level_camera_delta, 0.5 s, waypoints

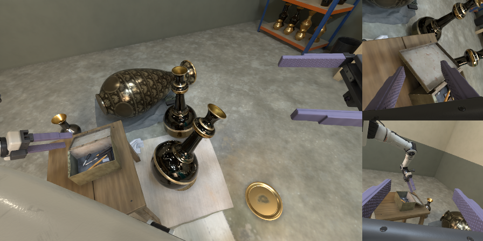R 222 201 262, -99 7 14, 12 -18 98, 128. L -476 560 364, 58 61 54, 68 -73 8, 74. Head 20 50. Camera 1107, 0 76 64, 100 0 0

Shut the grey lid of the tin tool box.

R500500500 L500528500500494496500
